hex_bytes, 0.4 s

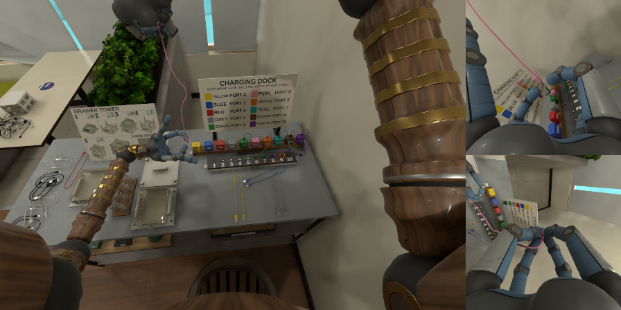R -189 194 569, 0 70 71, 65 -54 53, 10, tips 0 -17 179, 14 0 179, 2 12 180, -16 -1 179. L -194 609 506, 98 -19 9, 9 -2 -100, 25, tips 0 22 163, 145 0 159, 0 -23 163, -146 0 158. Base. Head 0 54. Camera 886, 0 81 59, 100 0 0

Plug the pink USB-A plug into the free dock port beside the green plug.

8077FF80C800800800FF7800800800800800800800800800800800800800801862800800800F2A8007B1801800800800800846803800800800800800800800800
